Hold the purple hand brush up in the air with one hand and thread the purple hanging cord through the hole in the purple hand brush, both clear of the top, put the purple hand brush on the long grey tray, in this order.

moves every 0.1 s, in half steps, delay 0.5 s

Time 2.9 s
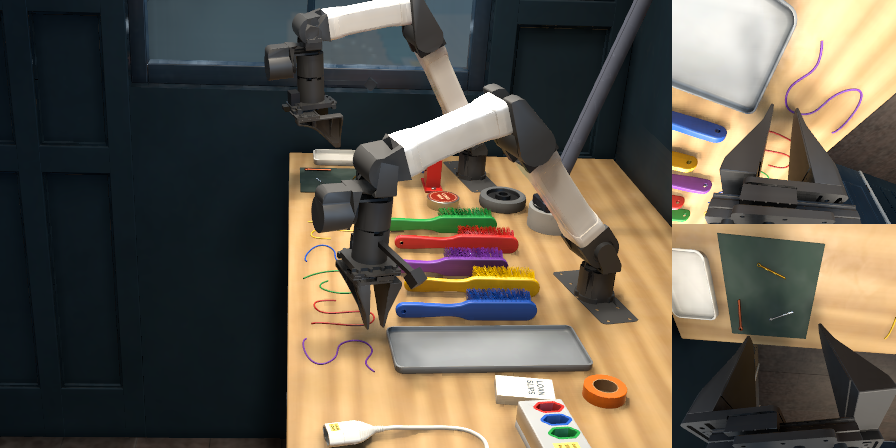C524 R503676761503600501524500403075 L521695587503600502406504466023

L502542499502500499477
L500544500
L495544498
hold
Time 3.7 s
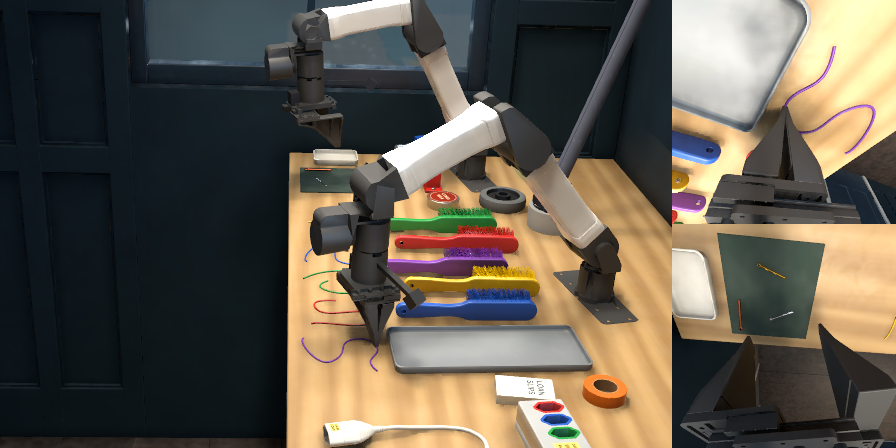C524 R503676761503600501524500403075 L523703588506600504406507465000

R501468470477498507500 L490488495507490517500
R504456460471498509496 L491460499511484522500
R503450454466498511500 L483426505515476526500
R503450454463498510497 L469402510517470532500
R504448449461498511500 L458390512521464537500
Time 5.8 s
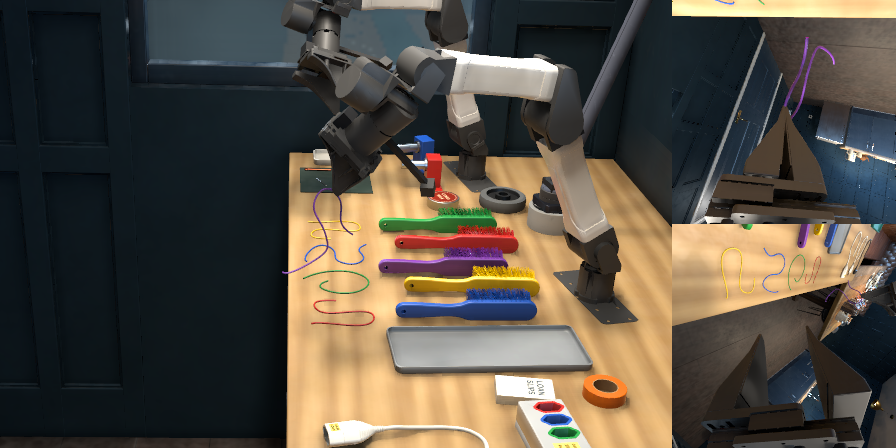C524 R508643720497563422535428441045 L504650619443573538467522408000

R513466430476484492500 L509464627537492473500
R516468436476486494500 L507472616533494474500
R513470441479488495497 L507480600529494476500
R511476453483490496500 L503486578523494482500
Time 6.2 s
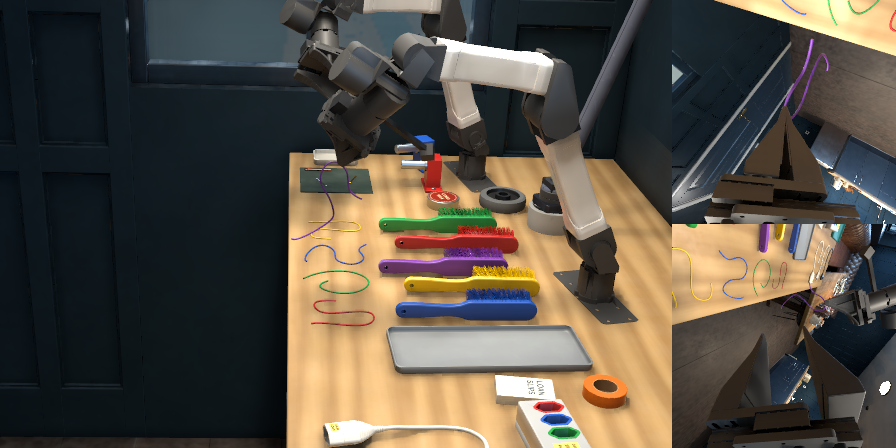C524 R511635706508547412538417459039 L507645645452569553480551416000

R508488465490492495500 L501492558516496487500
L501496534
R501498491
R501496497497498499500
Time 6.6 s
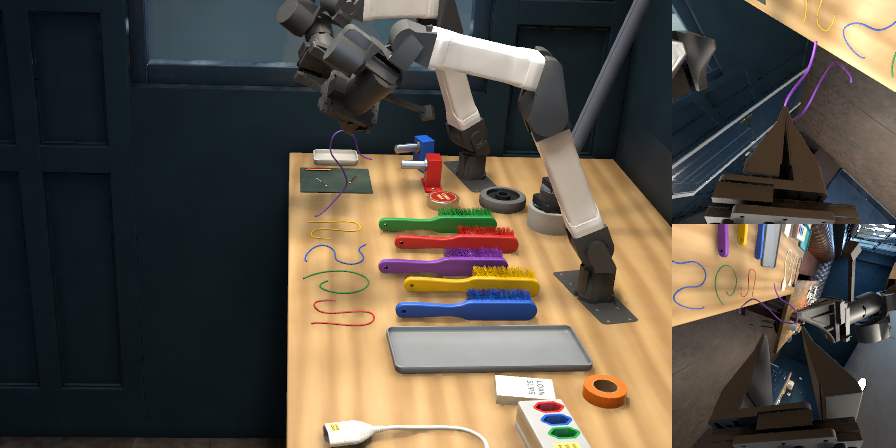C524 R513630695516534407538411474036 L508639665460565565493568427000

hold
hold
hold
hold
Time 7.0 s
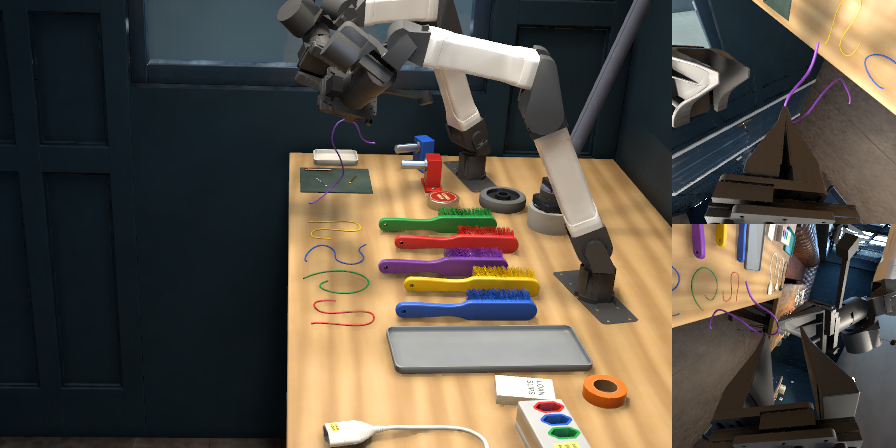C524 R514628690520529406537409480036 L509638674463562569500575433000

hold
hold
hold
hold
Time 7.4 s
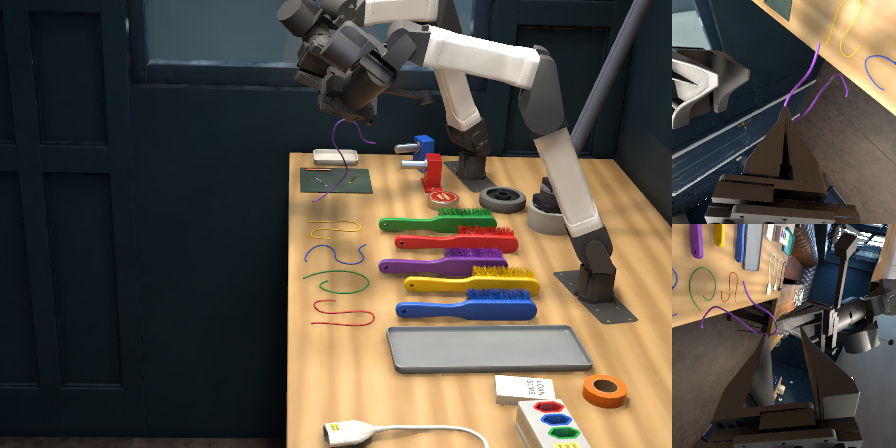C524 R514627690521528406537409481036 L509638674463562569500575433000

hold
hold
hold
hold
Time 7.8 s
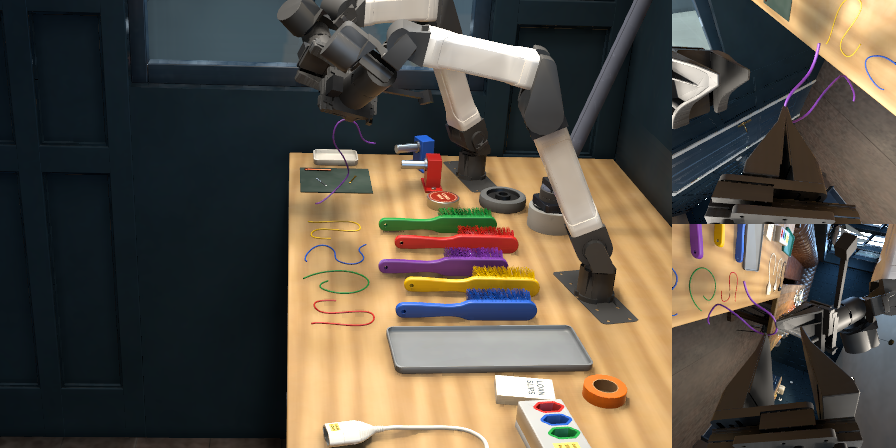C524 R514627690521528406537409481036 L509638674463562569500575433000

hold
hold
hold
hold
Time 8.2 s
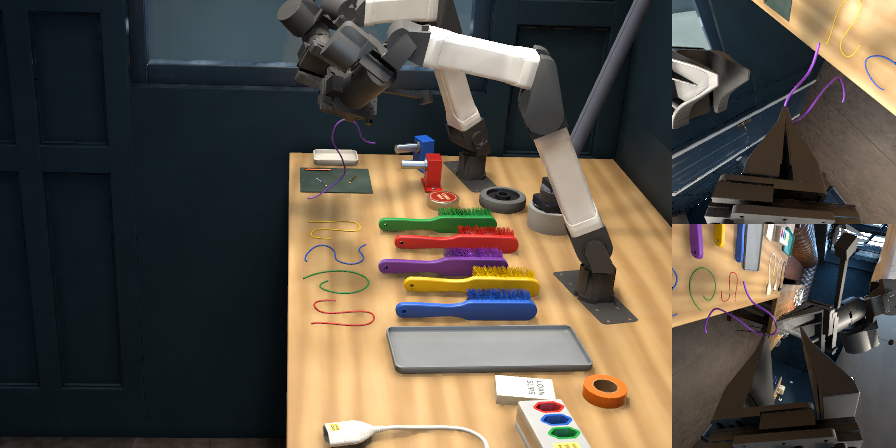C524 R514627690521528406537409481036 L509638674463562569500575433000

hold
hold
hold
hold
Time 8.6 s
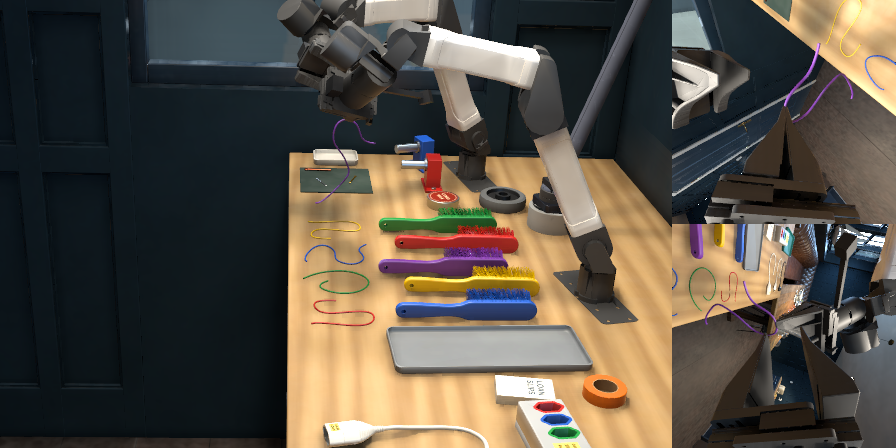C524 R514627690521528406537409481036 L509638674463562569500575433000

hold
hold
hold
hold
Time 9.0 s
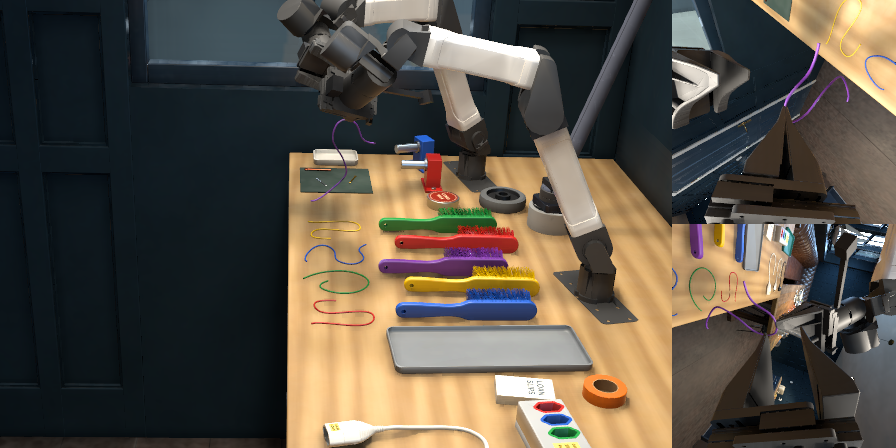C524 R514627690521528406537409481036 L509638674463562569500575433000

hold
hold
hold
hold
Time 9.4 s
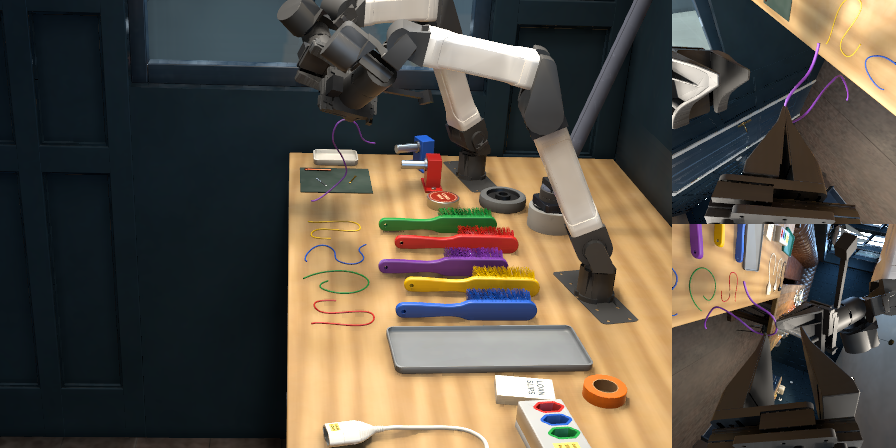C524 R514627690521528406537409481036 L509638674463562569500575433000

R502508493497498510500
R502514488494496524497
R503524486489494539500
R506526483485492549500
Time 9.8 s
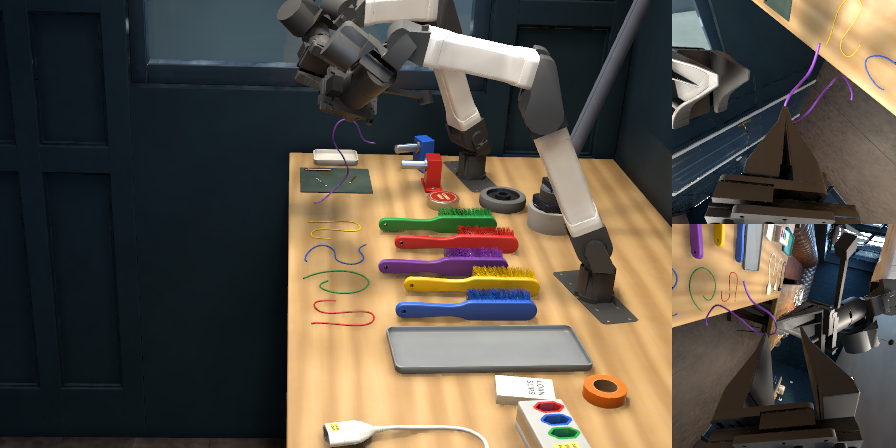C524 R514627690521528406537409481036 L509638674463562569500575433000

R508526482483492556500
R507524480484492558500
R505524481485492555500
R505526479486492551500
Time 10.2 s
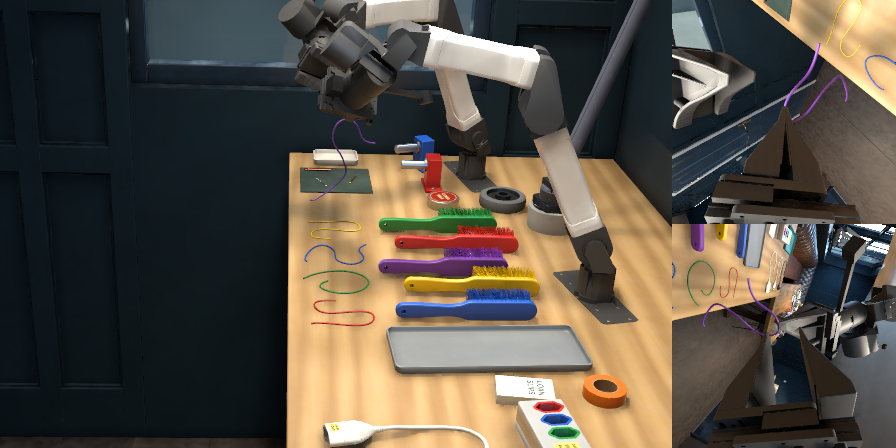C524 R514629688520528406545412484033 L509638674463562569500575433000

R506524472489494539500
R506518465493496526500
R505510468
R502508473
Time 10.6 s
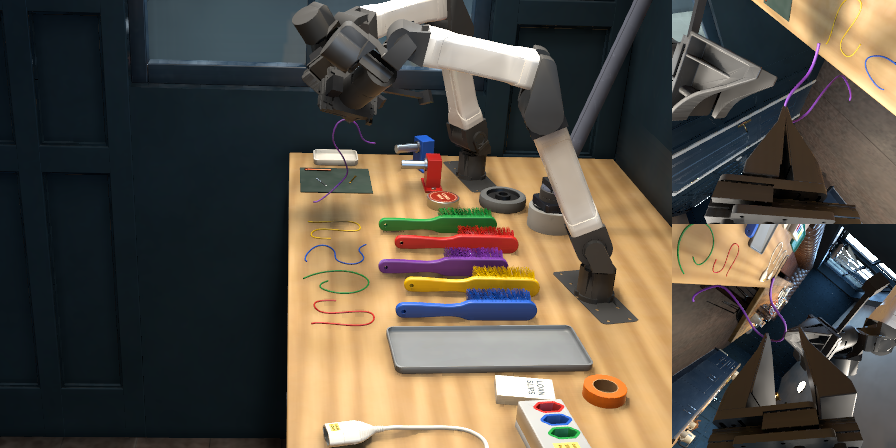C524 R515635684515524404576435496033 L509638674463562569500575433000

hold
hold
hold
hold
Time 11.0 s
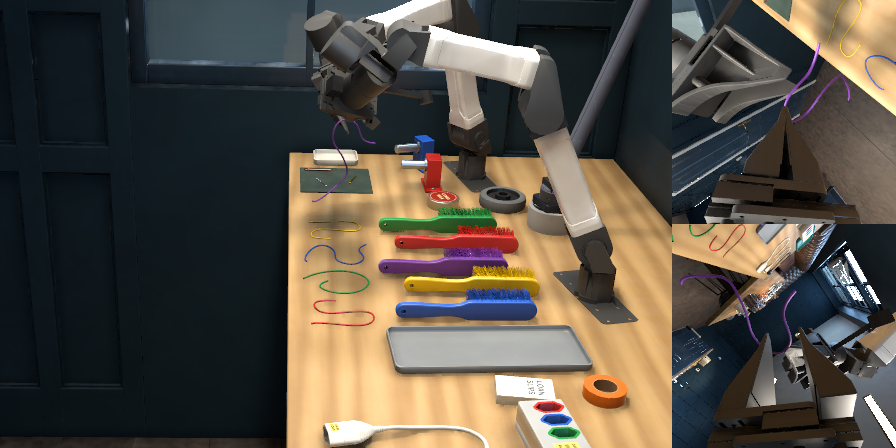C524 R516639679514522403587450501033 L509638674463562569500575433000

hold
hold
hold
hold
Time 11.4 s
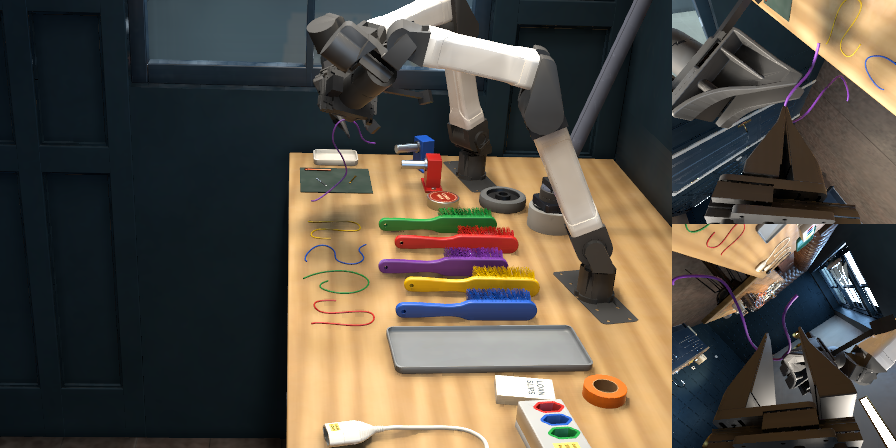C524 R516639677514522403587451501033 L509638674463562569500575433000

R497498493
R497496488500502500467
R498496490
R498498494
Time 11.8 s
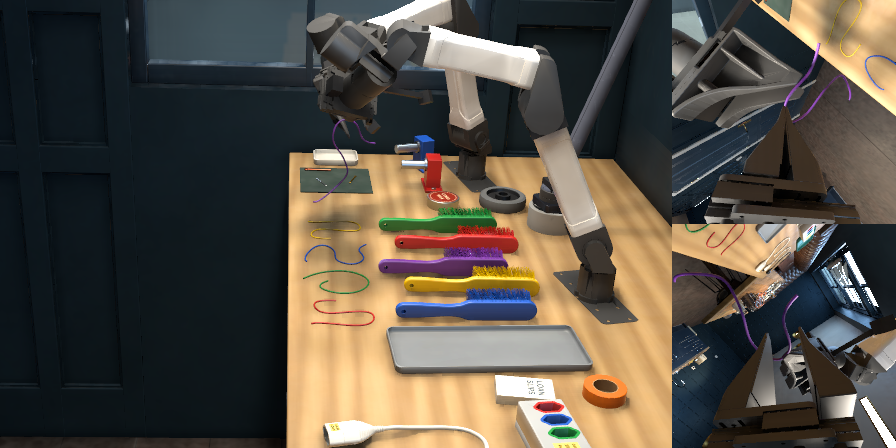C524 R516639677514522403587451501033 L509638674463562569500575433000

hold
hold
hold
hold
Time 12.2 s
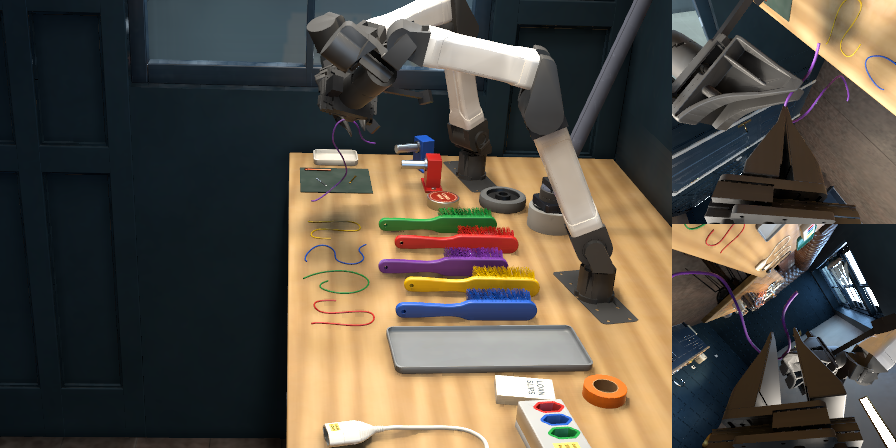C524 R516639676513522403587451501001 L509638674463562569500575433000

hold
hold
hold
hold
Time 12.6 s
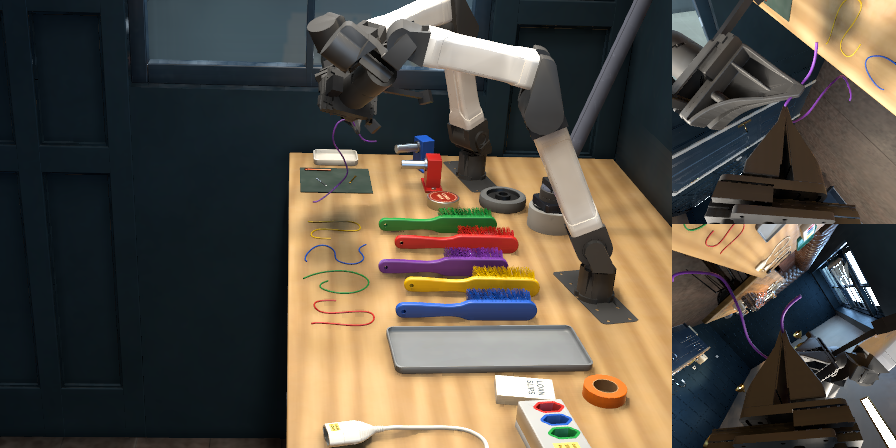C524 R516639676513522403587451501000 L509638674463562569500575433000

hold
hold
hold
hold
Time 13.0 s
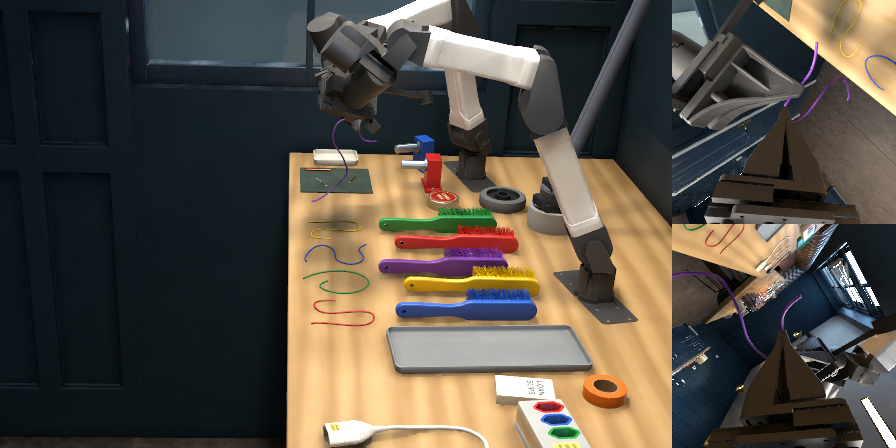C524 R516639676513522403587451501000 L509638674463562569500575433000

hold
hold
hold
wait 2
L499496503503500501513
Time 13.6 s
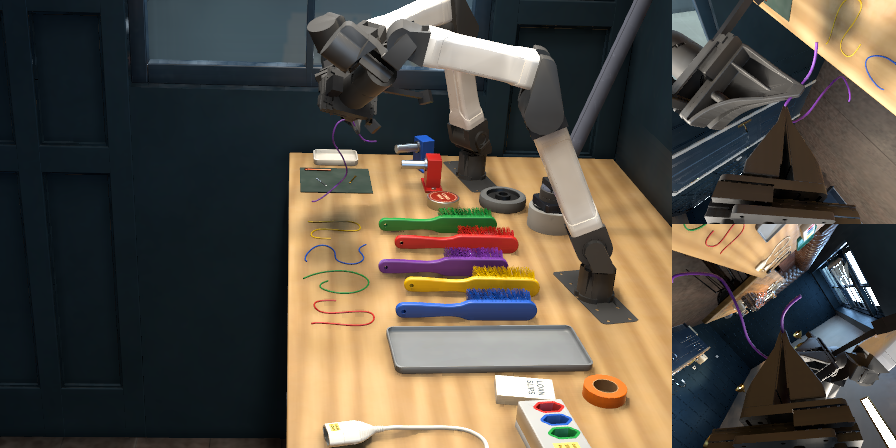C524 R516639676513522403587451501000 L509638674463562569500575433000

L500494500503500501533
L506490498
L513484489500500500512
L528476468496500500500
R497498497500500500500 L543474446491500499500
R497494499502500493500 L561500442480502499500
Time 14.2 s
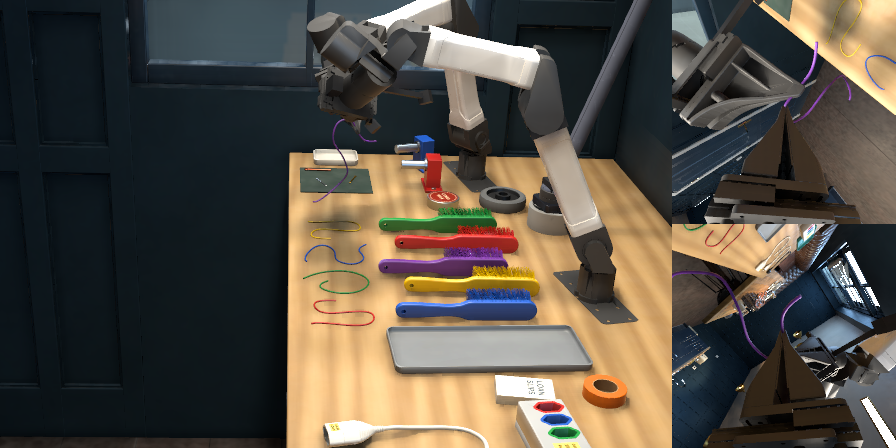C524 R516639676513522403587451501000 L509638674462562569500575434011

R500488500505500485500 L572538448468502495500
R499484503509502473500 L576570459461502489500
R494480507512504465500 L574588458460502486500
R491478510513504461500 L572594463460502486500
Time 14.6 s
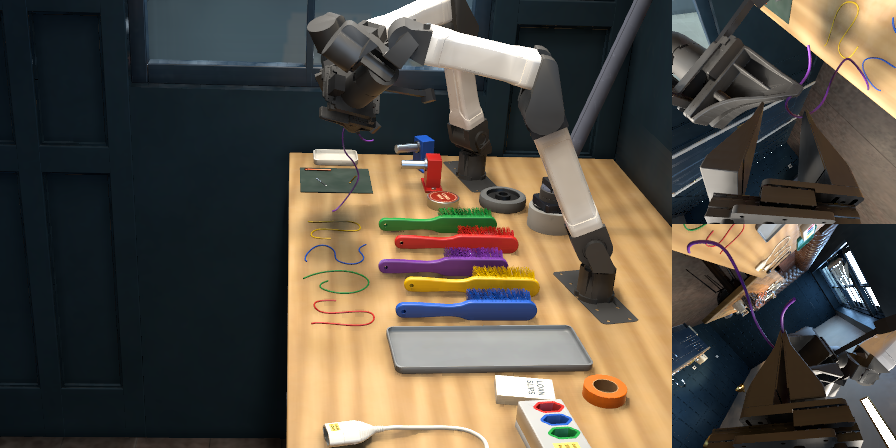C524 R516639676513522403587451501000 L512636670464563569501574433044

R493476509513504461500 L572594470461504487500
R495476509513504461500 L572590476461504489500
R495476509513504461500 L571588479462502491500
R493476509513504461500 L566590483462502491500
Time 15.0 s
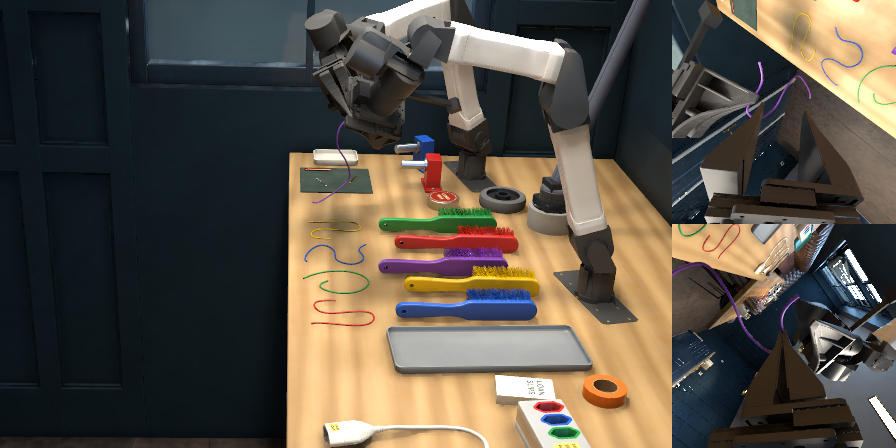C524 R516637676515523404583444499000 L523641662465574557502561421044

R493476509513504461500 L563590486462502491500
R495476509513504461500 L558588488466502490500
R495478509511504461500 L550578491469502493500
R496482506508504467500 L538560492476502494500
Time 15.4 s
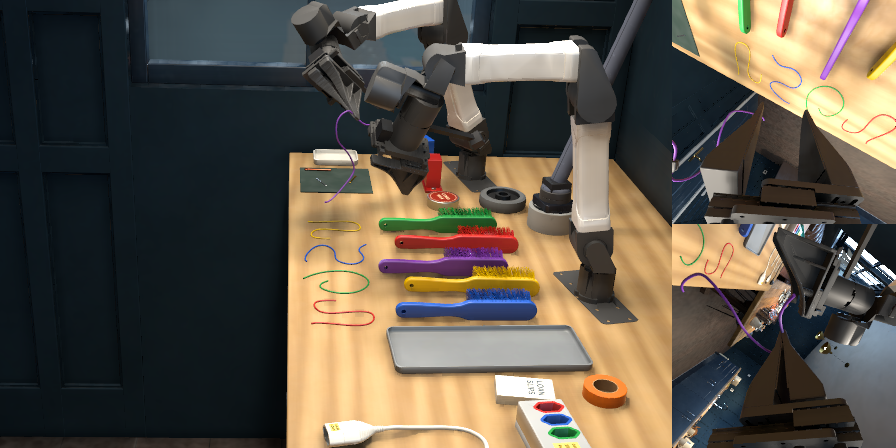C524 R515632678518527405566426492000 L535659655472589536504539408044

R497488503508502476500 L526540494484502498500
R499492503505500485500 L514522497491500499500
hold
hold
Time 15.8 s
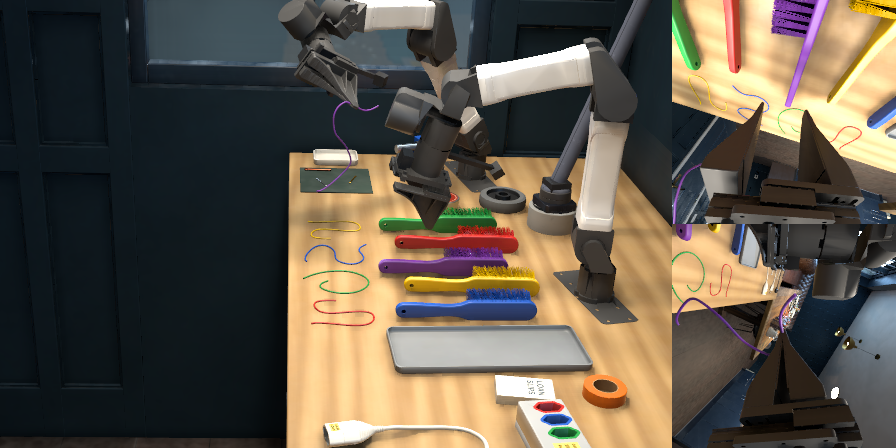C524 R514627680523529407543411483000 L548679652480597512504513401044

hold
hold
hold
hold
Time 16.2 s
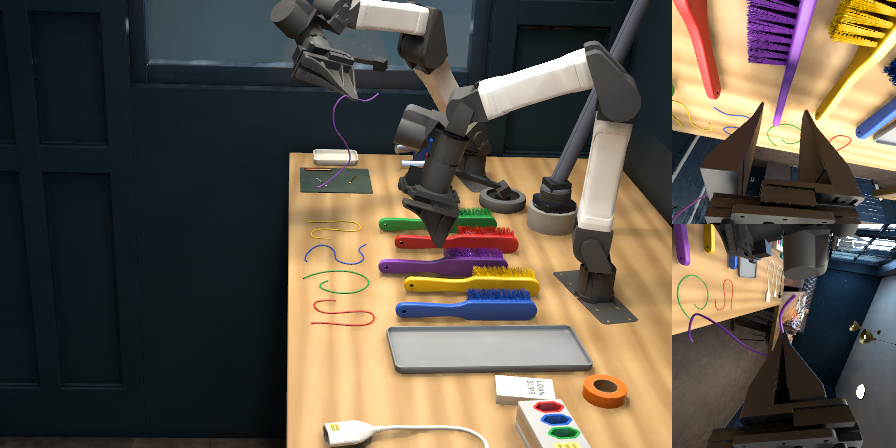C524 R513625680526530408531407479000 L552686651481598503504503400044

hold
hold
hold
hold
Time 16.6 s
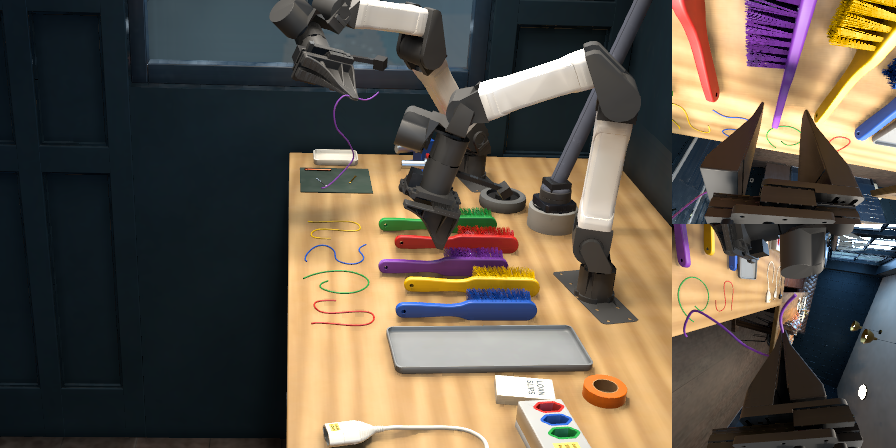C524 R514625680526530408530407479000 L553686651481598502504503400044

hold
hold
hold
hold
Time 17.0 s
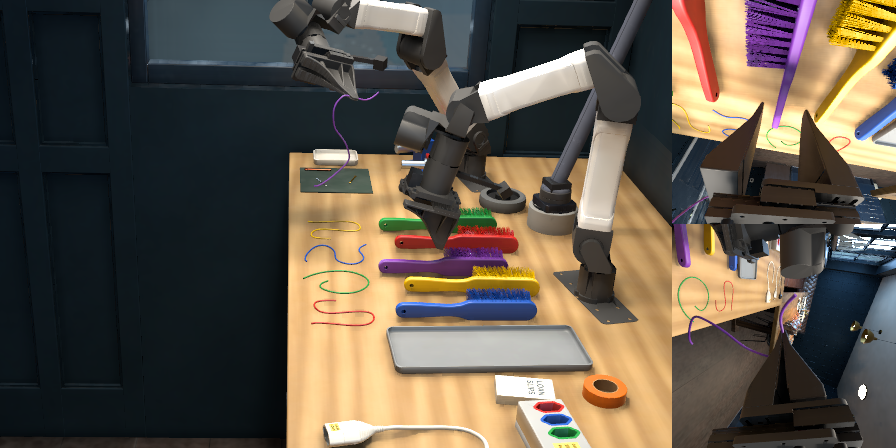C524 R514625680526530408531407479000 L553686651481598502504503400044

hold
hold
hold
hold
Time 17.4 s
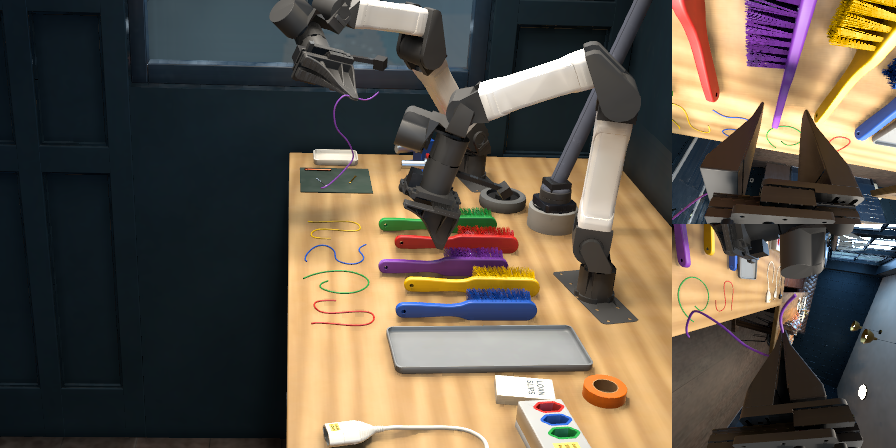C524 R514625680526530408531407479000 L553686651481598502504503400044

hold
hold
hold
hold
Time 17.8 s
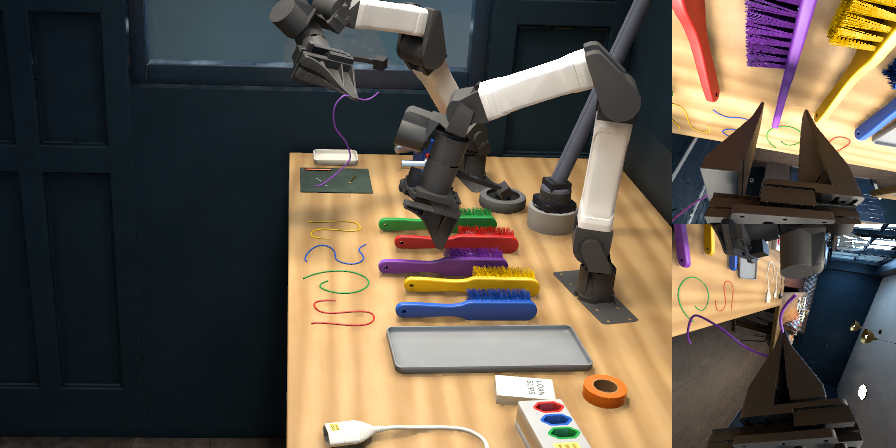C524 R514625680526530408531407479000 L553686651481598502504503400044

hold
hold
hold
hold
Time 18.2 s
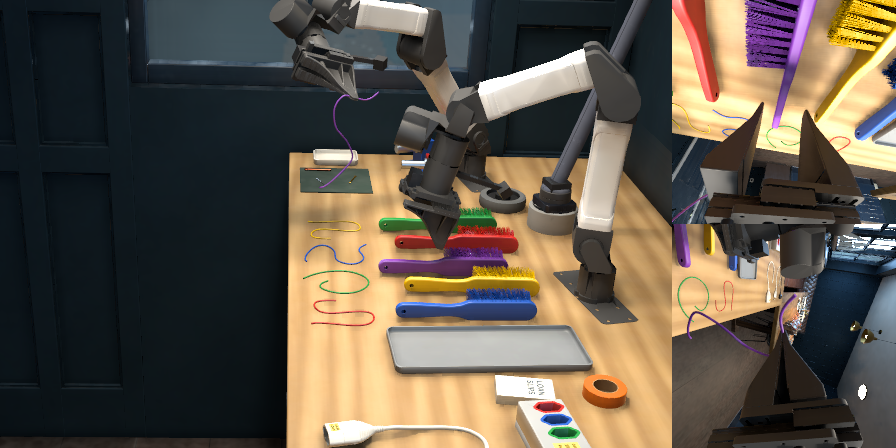C524 R514625680526530408531407479000 L553686651481598502504503400044

hold
hold
hold
hold
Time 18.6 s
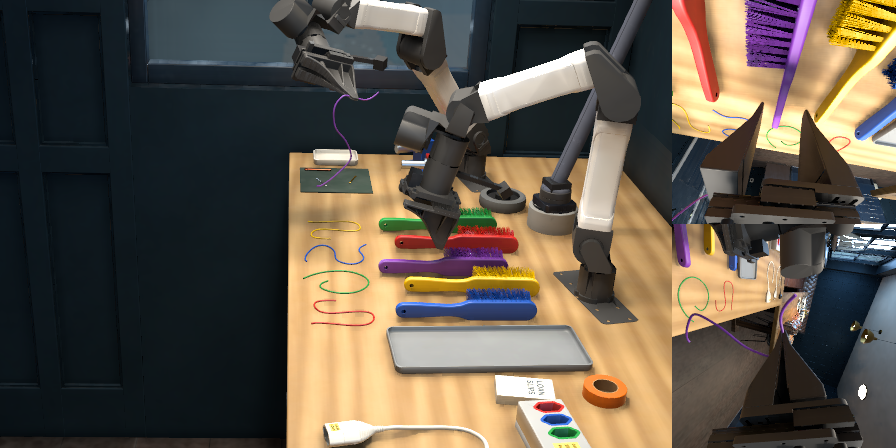C524 R514625680526530408531407479000 L553686651481598502504503400044

L502528499498498501500
L502556499498498501497
L503570501497500499500
L499566503497500499500
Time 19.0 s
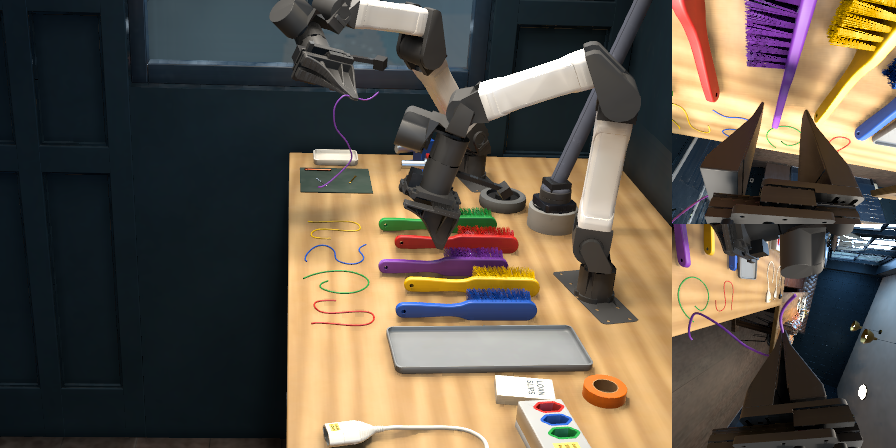C524 R514625680526530408531407479000 L553686651481598502504503400044

L496556501
L498546501
L500530500
L502516499
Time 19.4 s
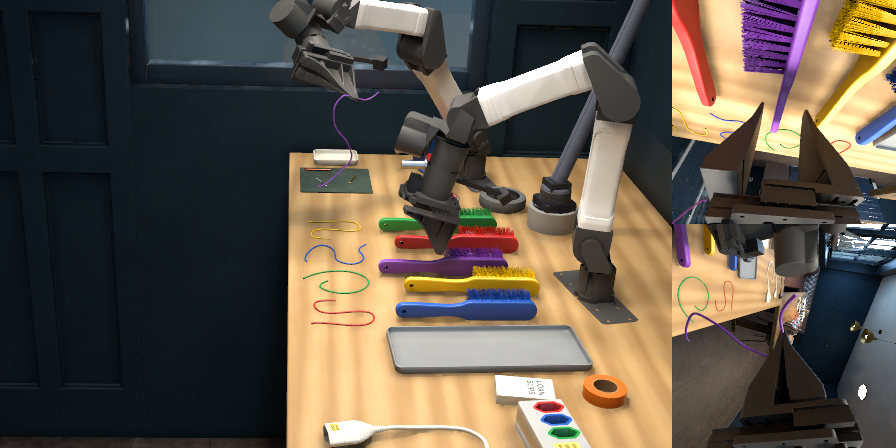C524 R514625680526530408530407479000 L553691650481598502504502400044

hold
L502508499500500500460
hold
hold
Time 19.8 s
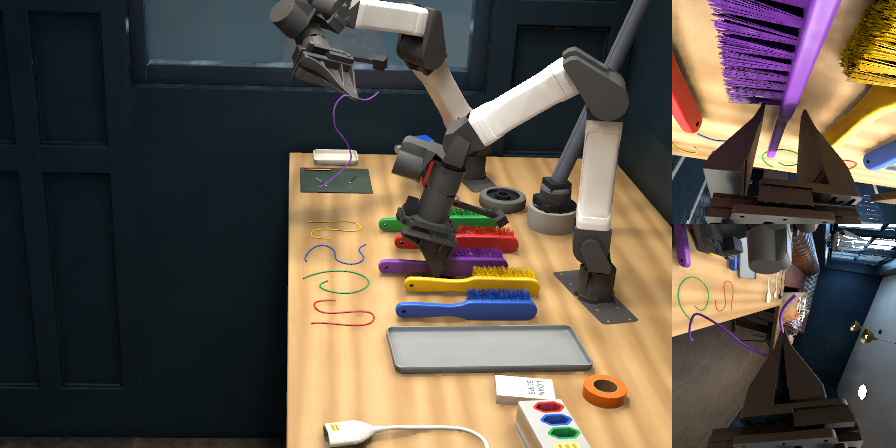C524 R514625680526530408531407479000 L552701651481598501504502400041

hold
hold
hold
hold
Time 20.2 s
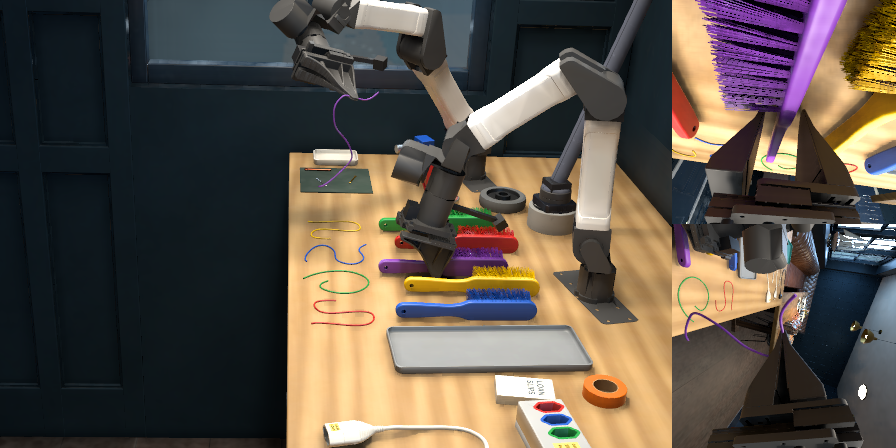C524 R514625680526530408531407479000 L552702650481598500504501400029

hold
hold
hold
R502502495498500501500 L501488508
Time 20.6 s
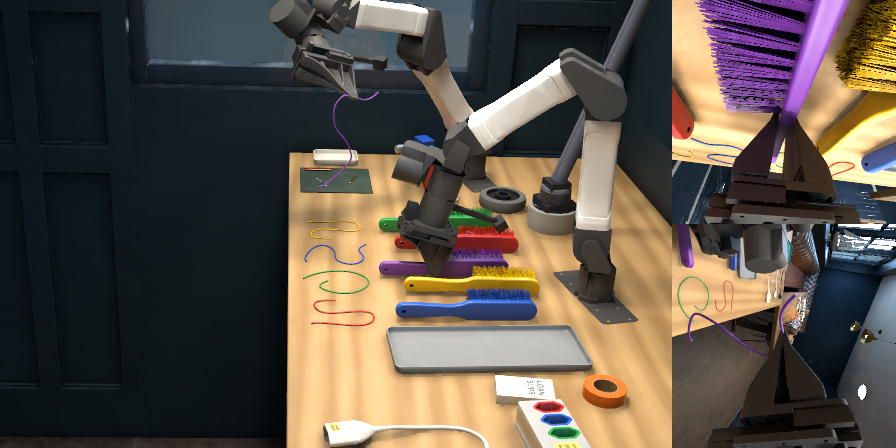C524 R514625680526530408531407479000 L552702650481598499504500400011

R506500489495500504500 L501466508
R509502484493498509500 L499436509
R516498476491496514500 L492412507
R523492472488496518500 L493394505506510510500
R525490471486496518500 L504388499510522515500
